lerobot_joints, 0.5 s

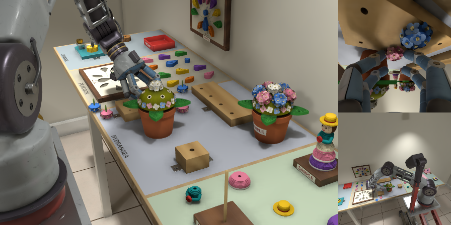R joints -62 62 82 -39 69 57, 654 418 53, 35 -61 -71, 86 50 -1, 31, tips 19 -22 147, 18 25 146, -18 22 146, -18 -21 146. Torso joints 449. Base. Camera 304 -577 585, 33 81 -48, 92 -39 -4
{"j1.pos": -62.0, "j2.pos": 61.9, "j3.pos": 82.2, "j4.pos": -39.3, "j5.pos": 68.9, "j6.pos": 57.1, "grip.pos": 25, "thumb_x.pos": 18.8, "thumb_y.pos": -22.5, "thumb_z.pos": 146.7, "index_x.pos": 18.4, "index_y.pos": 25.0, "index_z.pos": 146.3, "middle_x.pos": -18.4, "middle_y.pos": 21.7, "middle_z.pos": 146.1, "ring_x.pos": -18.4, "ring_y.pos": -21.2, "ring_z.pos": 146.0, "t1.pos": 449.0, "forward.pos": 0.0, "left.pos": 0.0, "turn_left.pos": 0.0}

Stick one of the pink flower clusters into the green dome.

{"j1.pos": -62.1, "j2.pos": 57.7, "j3.pos": 84.7, "j4.pos": -38.7, "j5.pos": 70.4, "j6.pos": 55.8, "grip.pos": 12, "thumb_x.pos": 18.9, "thumb_y.pos": -18.2, "thumb_z.pos": 145.3, "index_x.pos": 18.4, "index_y.pos": 20.7, "index_z.pos": 145.1, "middle_x.pos": -18.4, "middle_y.pos": 18.1, "middle_z.pos": 145.0, "ring_x.pos": -18.4, "ring_y.pos": -17.6, "ring_z.pos": 144.8, "t1.pos": 449.0, "forward.pos": -0.1, "left.pos": 0.0, "turn_left.pos": 0.0}
